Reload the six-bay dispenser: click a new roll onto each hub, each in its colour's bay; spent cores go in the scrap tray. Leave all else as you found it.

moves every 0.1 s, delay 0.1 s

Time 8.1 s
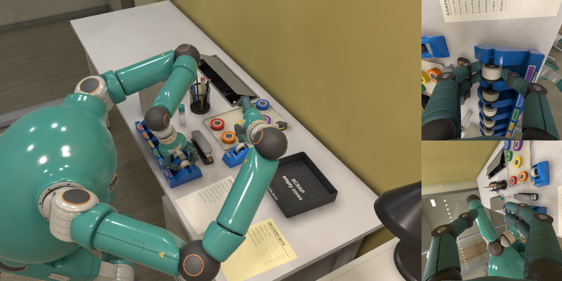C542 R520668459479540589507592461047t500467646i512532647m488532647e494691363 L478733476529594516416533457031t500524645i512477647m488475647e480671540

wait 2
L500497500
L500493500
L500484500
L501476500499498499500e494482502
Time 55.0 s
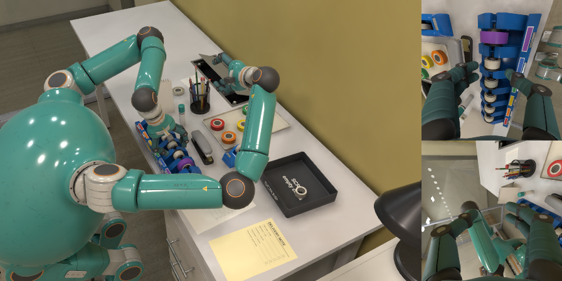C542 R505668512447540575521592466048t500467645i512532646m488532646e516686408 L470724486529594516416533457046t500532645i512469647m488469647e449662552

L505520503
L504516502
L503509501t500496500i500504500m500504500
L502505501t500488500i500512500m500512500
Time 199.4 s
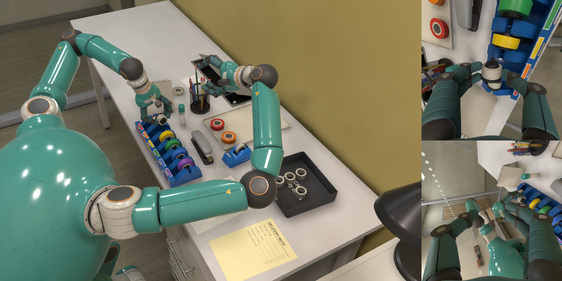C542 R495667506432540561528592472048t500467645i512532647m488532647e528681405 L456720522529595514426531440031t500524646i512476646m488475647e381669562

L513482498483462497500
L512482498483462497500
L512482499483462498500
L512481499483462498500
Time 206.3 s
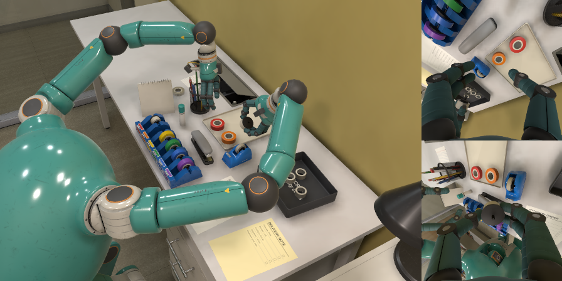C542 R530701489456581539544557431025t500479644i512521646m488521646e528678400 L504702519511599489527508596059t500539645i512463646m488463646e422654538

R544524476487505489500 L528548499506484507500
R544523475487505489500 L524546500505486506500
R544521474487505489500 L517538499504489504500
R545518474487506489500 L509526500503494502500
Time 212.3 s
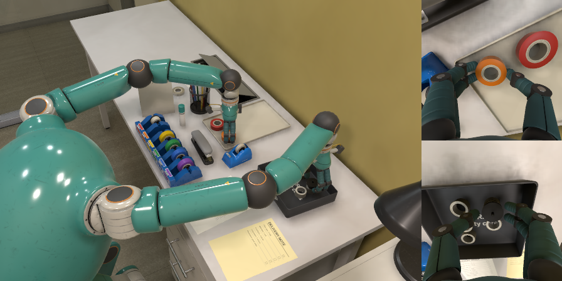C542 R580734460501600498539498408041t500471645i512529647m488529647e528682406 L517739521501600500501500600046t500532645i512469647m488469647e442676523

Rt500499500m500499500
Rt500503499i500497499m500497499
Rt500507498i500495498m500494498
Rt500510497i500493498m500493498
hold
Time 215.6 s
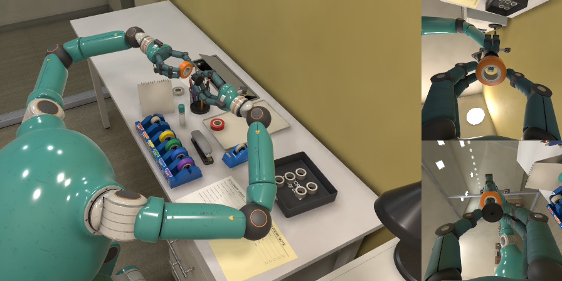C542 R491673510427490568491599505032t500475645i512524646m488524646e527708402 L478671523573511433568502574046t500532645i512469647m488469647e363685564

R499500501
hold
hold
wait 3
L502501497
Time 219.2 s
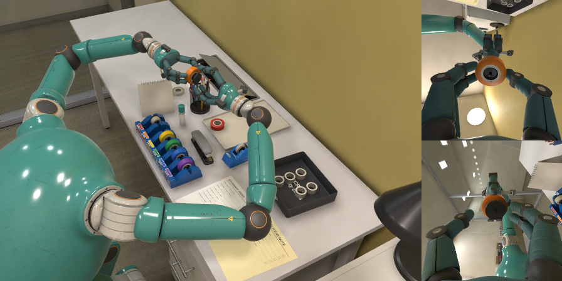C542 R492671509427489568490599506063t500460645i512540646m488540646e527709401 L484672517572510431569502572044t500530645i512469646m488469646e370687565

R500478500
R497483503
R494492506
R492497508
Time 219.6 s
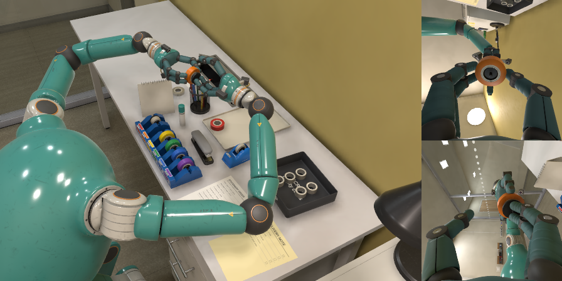C542 R492663509427489568490599506063t500460645i512540646m488540646e528704402 L484672517572510431569502572044t500530645i512469646m488469646e370687565

R492499508
R490498508
R488498509m500501501
R488498510i500501501e499497507
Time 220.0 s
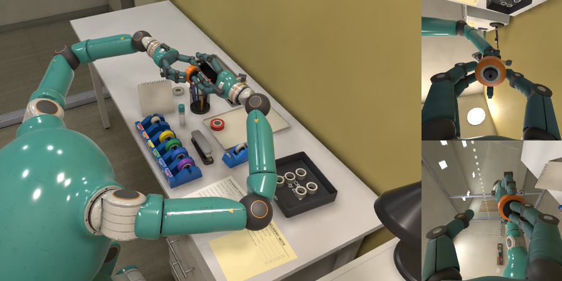C542 R490663512427490568491599505063t500460645i512539646m488539645e528703405 L484672518572510431569502572044t500530644i512469646m488469646e369686565

R488499509
R488498508m500502502
Ri500502502m500502503
hold
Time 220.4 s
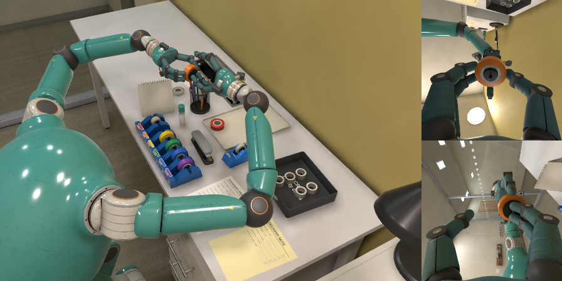C542 R489663513427492568492600504062t500460645i512539646m488539645e528700405 L483672519572510431569502573044t500530644i512469646m488469646e368686565

Ri500503502m500503503
hold
R492500504
R495501501
R500503497
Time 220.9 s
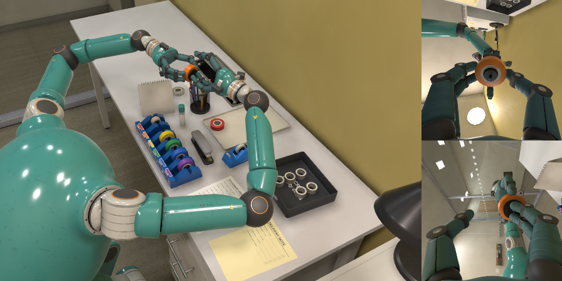C542 R489663513427492568493600504063t500460645i512540647m488540646e528700405 L483672519572510431569502572044t500530644i512469646m488469646e368686565

R505508493m500502502
R505516493
R500524498i500499500
R494523504t500502500i500500499m500500499
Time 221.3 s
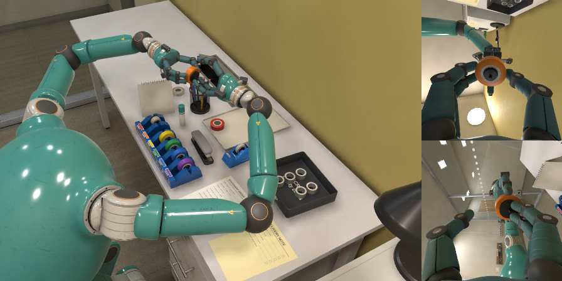C542 R491666510427490568491599505065t500460645i512542648m488542648e528704402 L484672517572510431569502572044t500530644i512469646m488469646e370686565

R490514509t500509499i500494498m500494498
R489505510t500501500i500497499m500496498
R492501508t500506500i500494500m500496499
R495500505t500512498i500490499m500491499
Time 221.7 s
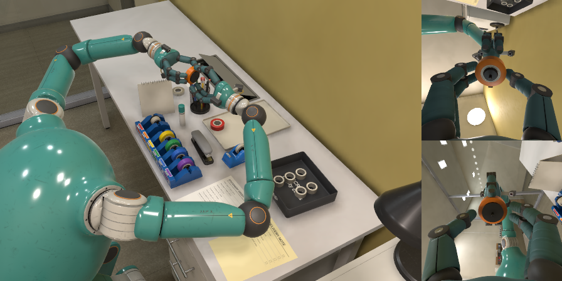C542 R487673513427489567490599506057t500465645i512538646m488538647e527709404 L484672517572510431569502572044t500530644i512469646m488469646e370686565

R497499503t500507500i500493500m500493500
Rt500498500i500488500m500488500
Rt500504500i500496500m500497500
Rt500515497i500492498m500492498
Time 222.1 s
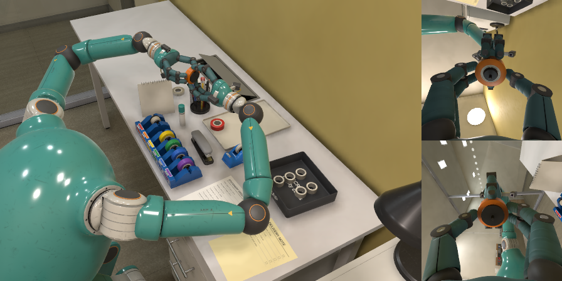C542 R486672514427489568490599506049t500467645i512532646m488533647e527709406 L484672517572510431569502572044t500530644i512469646m488469646e370686565

Rt500525493i500488497m500489497
Rt500524493i500486496m500486497
Rt500523493i500483496m500484496
hold
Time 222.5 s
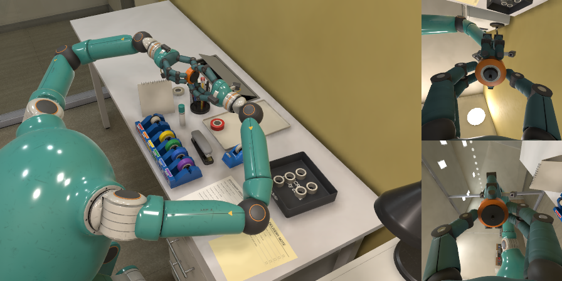C542 R486672514427489568490599506046t500469645i512532646m488533646e527709406 L484672517572510431569502572044t500530644i512469646m488469646e370686565

hold
Lt500474491i500521495m500521495
Lt500501500i500501500m500501500
Lt500502500i500499500m500499500
Lt500502500i500498500m500498500
Lt500502500i500497500m500497500
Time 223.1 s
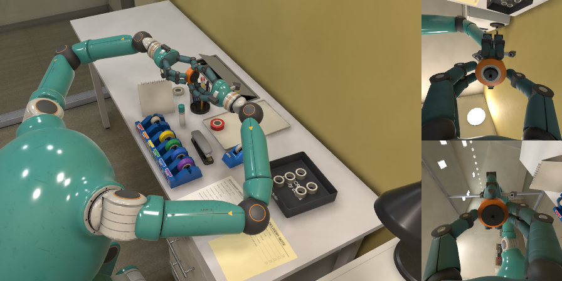C542 R486672514427489568490599506046t500469645i512532646m488533646e527708405 L484672517572510431569502572050t500533644i512466647m488467646e370686565

Lt500507500i500493500m500493500
Lt500512501i500489500m500490500
Lt500509501i500492500m500493500
Li500496500m500496500
hold
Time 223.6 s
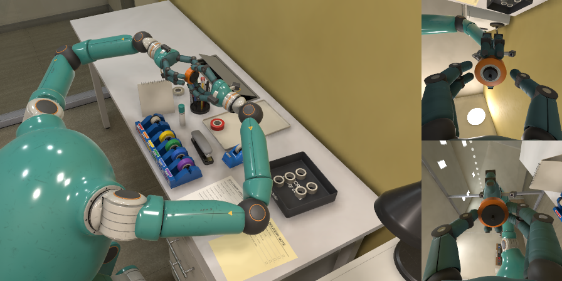C542 R486673514427489568490599506046t500469645i512532646m488533646e527709406 L484672517572510431569502572068t500543645i512457647m488458647e370686565

R500500500499500498500 L500500500502500502500
R501499500496500495500 L500499500504500505500
R500497500491500490500 L500497500509500509500
R499495500486499485500 L501497499515500515500
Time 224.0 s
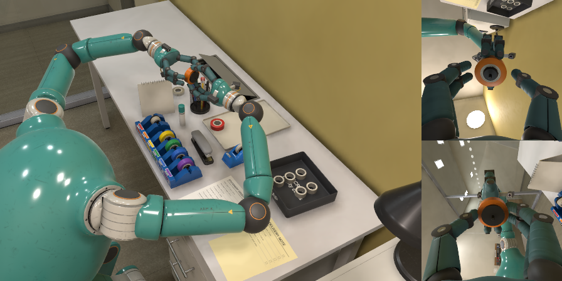C542 R486673515427493568494600503046t500469645i512532646m488533646e527706405 L485672517571515431569502572070t500544645i512457647m488458647e371684565

R499495500483499482500 L501495498518500520500
R500495501482500481500 L502495498520500523500
R500496501485500484500 L502496499521500523500e533461487
R500497500490500490500 L502496498522500523500e536459482
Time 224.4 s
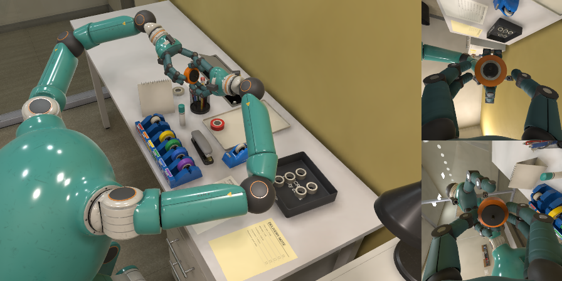C542 R485672515429527565519596480046t500469645i512532646m488533646e528686408 L485671516562550439569503572070t500544645i512457647m488457647e379669562

R500499499495500495500 L503496497521500522500
L503497496520500521500
L502498497517500518500t500496500i500502500m500503500
L501498498511500512500t500484498i500512499m500512499
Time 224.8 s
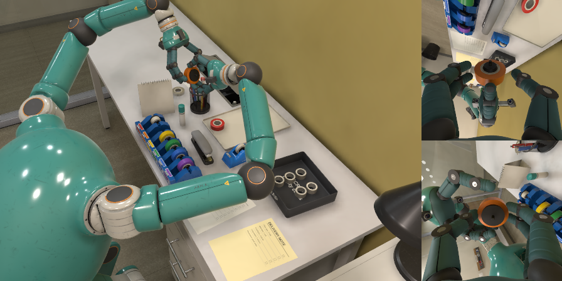C542 R486671515432540561528591471046t500469645i512532646m488533646e527679410 L485671516539583461568502573070t500544645i512457647m488457647e395654553

L501499499506500507500t500496500i500503500m500503500
Lt500484497i500514498m500513498
Lt500506501i500497500m500496500
hold
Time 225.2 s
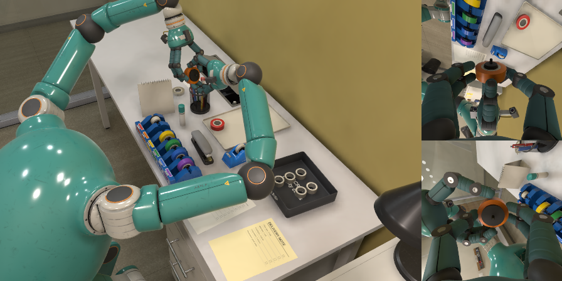C542 R486671515432540561528591471046t500469645i512532646m488533646e527679410 L486670516529591471567502574053t500534645i512464646m488465646e402649548

Lt500509501i500495501m500494501
Li500497500
Lt500501500i500499500m500499500
hold
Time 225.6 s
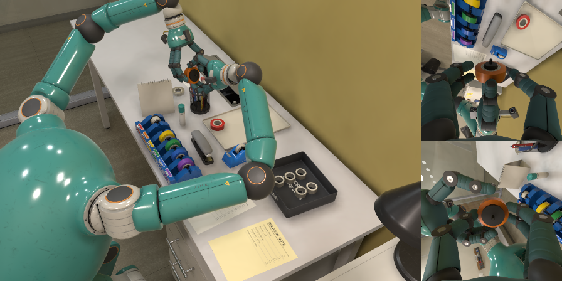C542 R486671515432540561528592471046t500469645i512532646m488533646e527679410 L486670516529591471567502574064t500541646i512460647m488460647e402649548

hold
L499501499t500492500i500508500m500508500
L499502499500499501500t500495500i500505500m500505500
Lt500495500i500505500m500505500
Lt500495500i500505500m500505500
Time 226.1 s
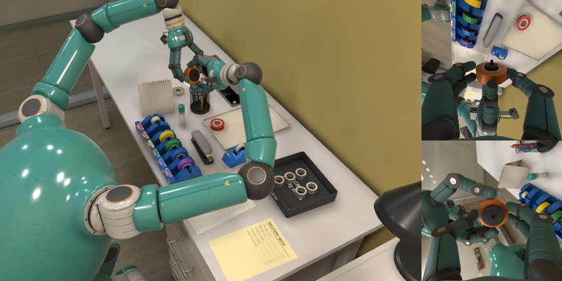C542 R486671515432540561528592471046t500469645i512532646m488533646e527679410 L485671516528591471567503574054t500536646i512465647m488465647e402649548

Lt500495500i500505500m500505500
Lt500499500i500501500m500501500
Lt500495498i500504499m500503499
Lt500489497i500508498m500507498
Lt500486497i500510498m500510498
Li500510498
Lt500486497i500511498m500511498
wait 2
Rt500511498i500491499m500492499
Rt500501500i500499500m500499500
Rt500499500i500501500m500501500
Rt500498500i500503500m500503500
Rt500497500i500504500m500504500
Rt500494500i500505500m500505500
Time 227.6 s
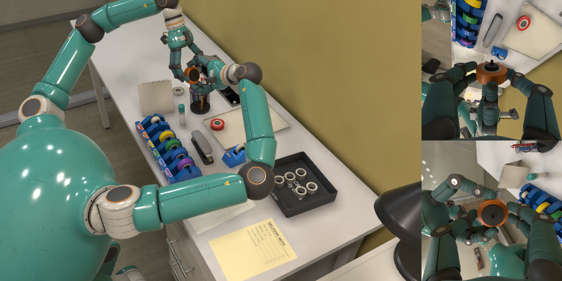C542 R486671515432540561528592471050t500467645i512534647m488535646e527679410 L485671516528592471567503574048t500533645i512467646m488467646e402649548

Ri500503500m500503500
Rm500501500
hold
hold
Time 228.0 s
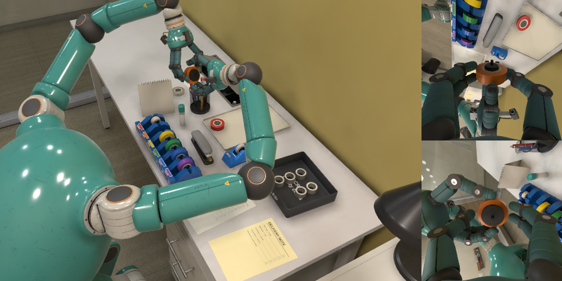C542 R486671515432540561528592471060t500461645i512537647m488538646e527679410 L485671516528592471567503574048t500533645i512467646m488467646e402649548

R502499499 L499501501
R505498496 L497502502
R511495490 L494504504502504499500
R518492483 L491508505505511497500
R519492482t500505500i500495500m500495500 L490513505508519495500
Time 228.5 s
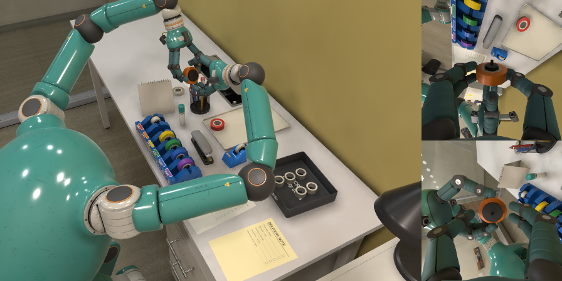C542 R488670513432540561528592471060t500461645i512537647m488538646e528679408 L484672517528592472569501573048t500533645i512467646m488467646e401650549

R515494486 L489516503512528493500
R508497492i500495500m500495500 L489518501514533492500
R503498497t500503500m500498500 L489518501515536492500
Rt500510499i500492499m500493499 L490518501515537492500e493508506
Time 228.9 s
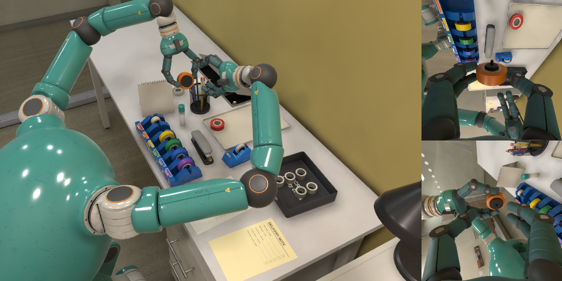C542 R495668507432540561528592471051t500465645i512533647m488534646e528678404 L479679518527593476590484540048t500533645i512467646m488467646e397654553

R500500500t500503500i500497500m500497500 L490518501514536493500e491507506
Rt500499500i500501500m500499500 L489518501514537494500
L489518501515537494500
Rm500502500 L490518501515537495500
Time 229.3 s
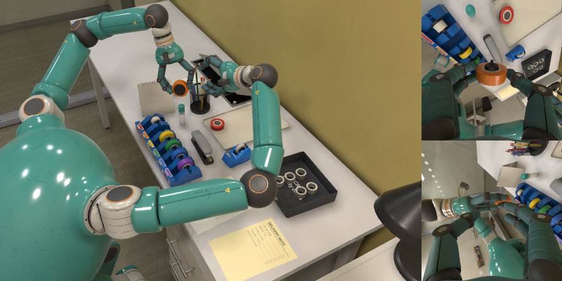C542 R495667506432540561528592471043t500470645i512529646m488530646e528678404 L475687519526595482594471482048t500533645i512467646m488467646e394658555

L490517501514537496500
L489517501514538497500
L489517502514538497500e494507504
L489517502514537497500e492506504
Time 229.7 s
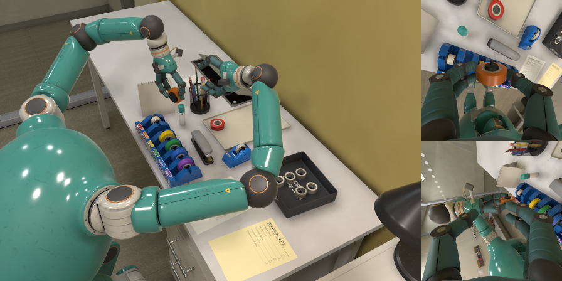C542 R495668506432540561528592471047t500467645i512532647m488532646e528678404 L470694519524597489566476429048t500533645i512467646m488467646e392662558

L489517501514538498500e493507504
L489517501513538499500e496508503
Re500497498 L489517501513538500500e496508503
L489517501514538501500e496507503
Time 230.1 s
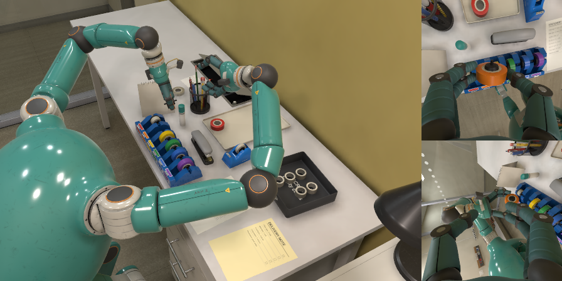C542 R495668506432540561528592471048t500467645i512532647m488532646e528678404 L465702520523597496515493401048t500533645i512467646m488467646e389665559

L489516501514538501500e495506503
L489516501513538502500e494505503
L489516501512538503500
L489517501512537503500
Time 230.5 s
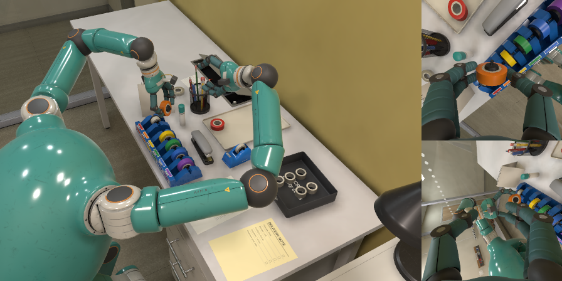C542 R495667506432540561528592471048t500467645i512532647m488532646e528677403 L460709521521598504459513410048t500533645i512467646m488467646e387668561

L490517501512536503500
L492518501510530503500
L494521500507520503500
L496520500504511502500
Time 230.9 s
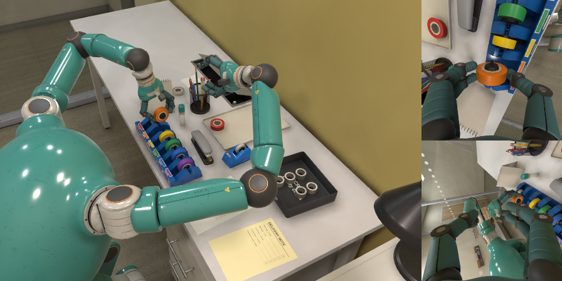C542 R495668506432540561528592471048t500467645i512532647m488532646e528678403 L456717522521597510419523446048t500533645i512467646m488467646e385672562

L499514500501505500500
L500509500
hold
hold
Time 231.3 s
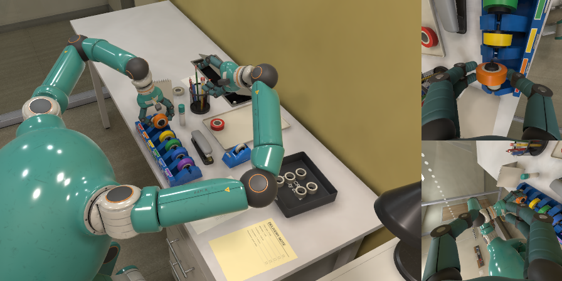C542 R495668506432540561528592471048t500467645i512532647m488532646e528678403 L455724522521597511413523456048t500533645i512467646m488467646e385675562

hold
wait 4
L500504500
L500508500
L500510500
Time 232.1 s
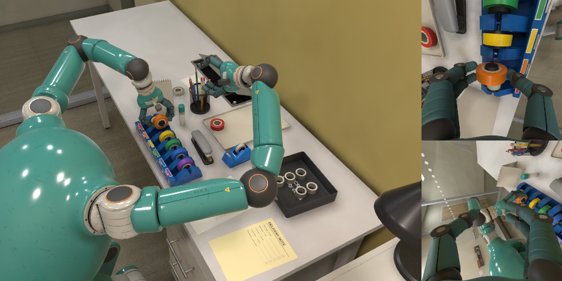C542 R495667506432540561528592471048t500467645i512532647m488532646e528678403 L455725521521597511414523455048t500533645i512467646m488467646e385675563

L500511500e500502500
L500512500
L500511500
L499511500
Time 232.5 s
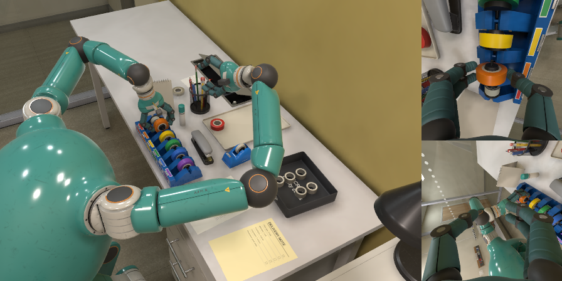C542 R495668506432540561528592471048t500467645i512532647m488532646e528678403 L455729522521597511414523455048t500533645i512467646m488467646e385677563

L500509500
L500505500
hold
hold
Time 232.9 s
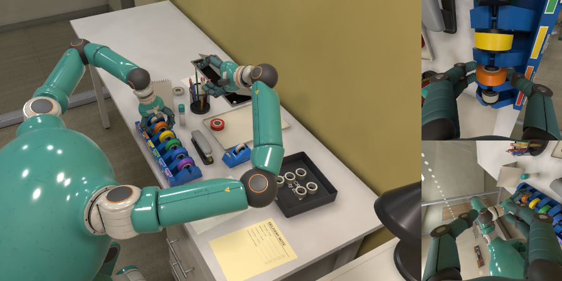C542 R495667506432540561528592471048t500467645i512532647m488532646e528678403 L455733522520597511414523455048t500533645i512467646m488467646e385679563

hold
Lt500493499i500506499m500505499
Lt500499500i500501500m500501500
Lt500501500i500498500m500498500
Lt500503500i500497500m500497500
Lt500503500i500497500m500497500
hold
Lt500502500
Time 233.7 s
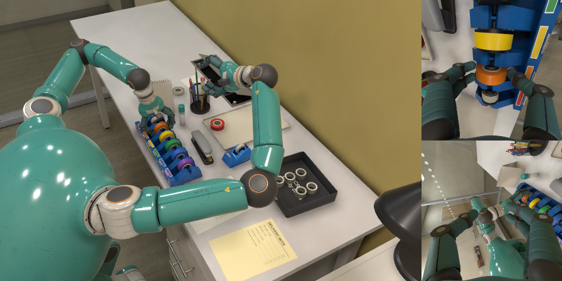C542 R495667506432540561528592471048t500467645i512532647m488532646e528678403 L455733522521597511414523455054t500536645i512464646m488465646e385679563

hold
L500498500
L499495499
L498488500
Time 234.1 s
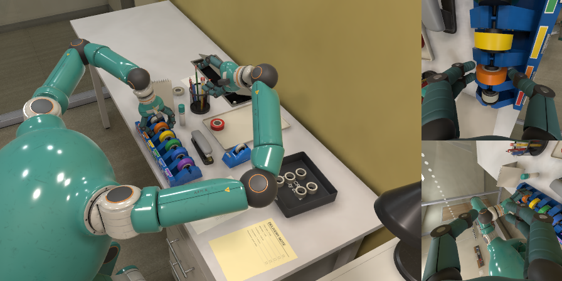C542 R495668506432540561528592471048t500467645i512532647m488532646e528678403 L455733522521597511414523455057t500537645i512464647m488464646e385679563

L497480502
L493476507501499499500t500495500i500505500m500505500
L486478513502500497500
L482486518503500495500i500505500
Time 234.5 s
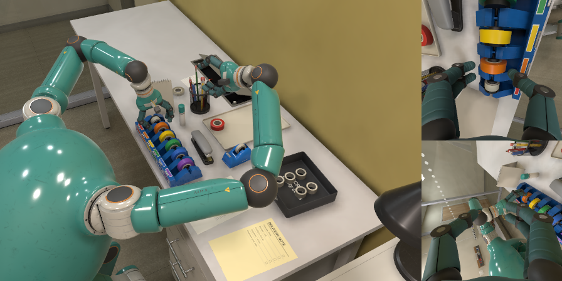C542 R495668506432540561528592471048t500467645i512532647m488532646e528678403 L453725523521597511414524455055t500537645i512464647m488464646e382675563

L482497520503500495500t500496500
L486504517503500496500t500499500
L493505511
L498503505501500499500
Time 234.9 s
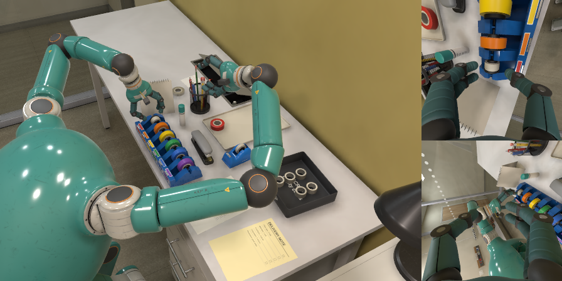C542 R495667506432540561528592471048t500467645i512532647m488532646e528678403 L446722531528595515416532456046t500532646i512469647m488468646e367674563

hold
L500501500
hold
hold
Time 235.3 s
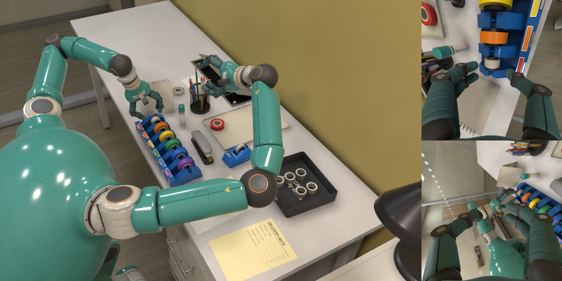C542 R495668506432540561528592471048t500467645i512532647m488532646e528678403 L446723532529594516416533457046t500532646i512469647m488468646e365674563

hold
L501505501
L503511501499501500500e500500500
L505517502e502504501
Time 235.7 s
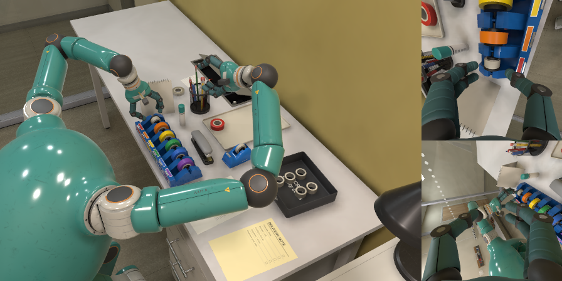C542 R495667506432540561528592471048t500467645i512532647m488532646e528678403 L446724532529594516416533457046t500532646i512469647m488468646e365674563

L506519503
L505517503
L503510502500500499500t500496500i500504500m500504500
L501505500t500488500i500512500m500512500
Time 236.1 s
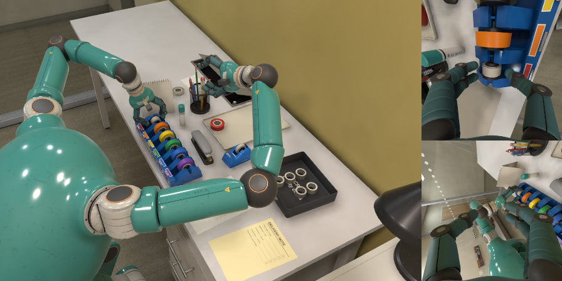C542 R495668506432540561528592471048t500467645i512532647m488532646e528678403 L448732533529595515416533457046t500532646i512469647m488468646e367677564

L500502500t500488500i500512500
Lt500488500i500512500m500512500
L500501500t500497499i500502499m500502499
Lt500490496i500507497m500507497
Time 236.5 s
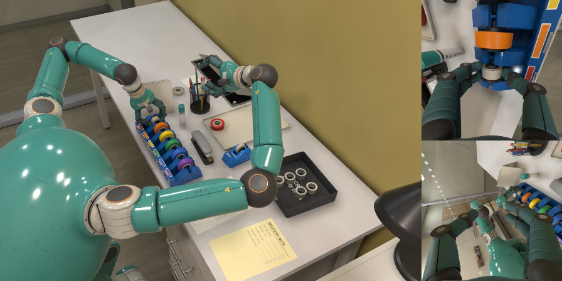C542 R495667506432540561528592471048t500467645i512532647m488532646e528678403 L449733533530594515416534457032t500525647i512476648m488475648e367677564

Lt500483493i500512495m500512495
Lt500482493i500513496m500514496
Li500514496m500515496
Lt500483494
